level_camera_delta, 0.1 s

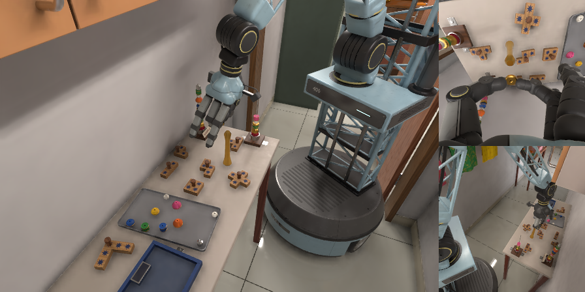R -3 493 724, -16 98 6, -55 -4 -83, 16, tips 0 -22 158, 30 100 174, 0 17 160, -30 100 174. Base. Camera 1357, -1 63 77, 100 1 0

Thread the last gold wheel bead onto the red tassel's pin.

R540479539500502498485t500503499i500500500m500496497r500500500 B500500500
